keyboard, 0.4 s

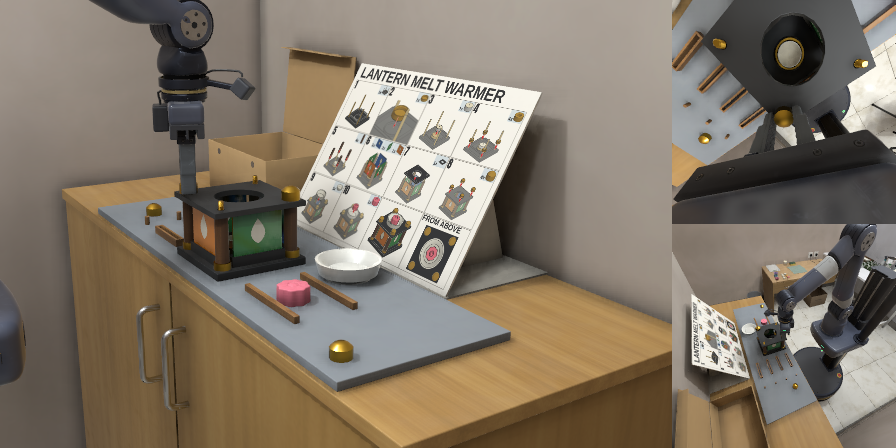R -210 291 1177, 0 100 0, 20 0 -98, 26. Base. Camera 414, 0 29 96, 100 -1 0

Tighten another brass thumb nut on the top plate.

> e40 x12
